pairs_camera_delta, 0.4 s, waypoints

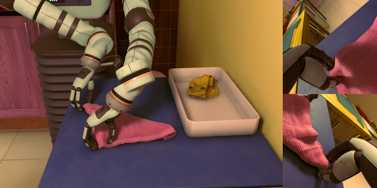R -179 33 906, 0 89 45, -57 37 -73, 27, tips 13 20 104, 18 60 106, 4 60 105. L -101 124 738, 5 87 48, 96 -17 21, 22, tips 13 -22 103, 17 -57 104, 4 -57 105. Base. Camera 1271, -1 -88 -48

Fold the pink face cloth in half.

R: position x=+0 y=+1 z=+0 grip=-9 thumb thumb_x=-1 thumb_y=+4 thumb_z=+0 index index_x=+0 index_y=-6 index_z=+0 middle middle_x=+0 middle_y=-5 middle_z=+0 | L: position x=+0 y=+4 z=+2 rotation rx=+0.1 ry=+0.0 rz=+0.0 grip=-22 thumb thumb_x=+4 thumb_y=-34 thumb_z=-14 index index_x=+0 index_y=+22 index_z=-8 middle middle_x=+0 middle_y=+14 middle_z=-4 | base forward=+0 left=+0 turn_left=+0.0
